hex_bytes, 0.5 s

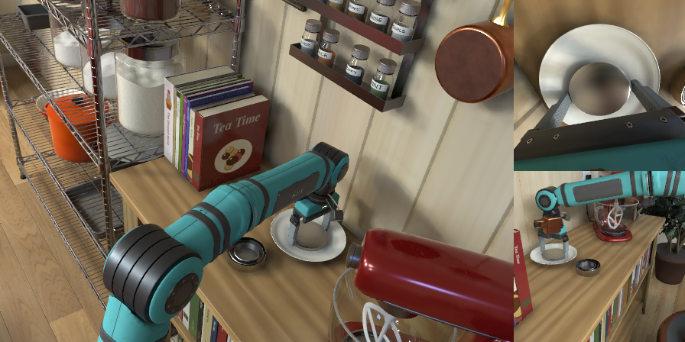R 243 888 936, 0 100 0, -80 0 -60, 110. Camera 1784, 7 60 80, 99 -12 0

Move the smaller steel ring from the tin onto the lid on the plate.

774B1C62E7F67FF8006AB
